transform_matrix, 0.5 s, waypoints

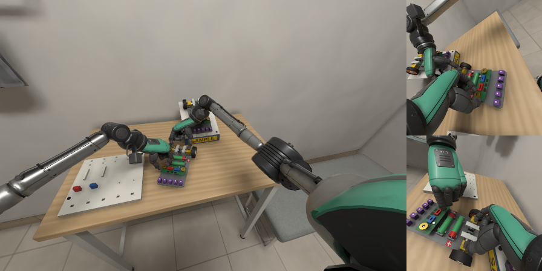R 582 -149 902, -29 17 -94, 51 86 0, 37, tips 16 11 125, 15 83 125, 6 43 75, -10 40 66, -21 39 59. L 503 -56 903, 0 0 -100, -19 98 0, 8, tips 15 -31 124, 16 -64 125, 7 -44 68, -10 -40 61, -21 -40 55. Base. Head -24 34. Camera 117 -35 1347, 70 -34 -63, -41 -91 4
right matrix: -0.809 0.512 -0.288 0.582 0.482 0.859 0.173 -0.149 0.336 0.001 -0.942 0.902; gripper: 0.037; thumb: 0.016 0.011 0.125; index: 0.015 0.083 0.125; middle: 0.006 0.043 0.075; ring: -0.010 0.040 0.066; little: -0.021 0.039 0.059
left matrix: -0.981 -0.193 0.001 0.503 -0.193 0.981 0.000 -0.056 -0.001 0.000 -1.000 0.903; gripper: 0.008; thumb: 0.015 -0.031 0.124; index: 0.016 -0.064 0.125; middle: 0.007 -0.044 0.068; ring: -0.010 -0.040 0.061; little: -0.021 -0.040 0.055
base: 0.000 0.000 0.000
head: -0.419 0.602

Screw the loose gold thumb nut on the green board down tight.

right matrix: -0.810 0.511 -0.287 0.581 0.479 0.859 0.180 -0.150 0.339 0.009 -0.941 0.892; thumb: 0.012 0.011 0.125; index: 0.015 0.082 0.126; ring: -0.010 0.041 0.066
left matrix: -0.632 -0.775 -0.010 0.503 -0.775 0.632 0.001 -0.057 0.005 0.009 -1.000 0.901; gripper: 0.011; thumb: 0.015 -0.028 0.124; index: 0.015 -0.065 0.125; middle: 0.007 -0.043 0.072; ring: -0.010 -0.041 0.064; little: -0.021 -0.040 0.058
head: -0.417 0.601
